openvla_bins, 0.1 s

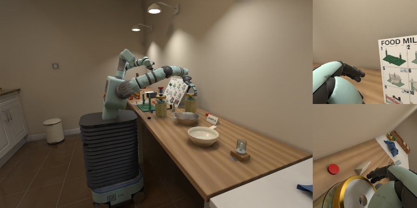R 302 -88 1264, 2 97 25, 46 21 -86, 81, tips 12 -17 100, 18 95 101, 4 96 102. L -7 -317 1655, 35 93 12, -34 25 -91, 81, tips 13 10 103, 18 -89 104, 3 -90 105. Base. Camera 1210, -2 -97 -25

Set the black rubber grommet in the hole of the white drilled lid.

127 124 127 128 128 128 255 128 128 128 128 128 128 128 128 128 128 128 128 128 128 128 255 128 128 128 128 128 128 128 128 128 128 128 128
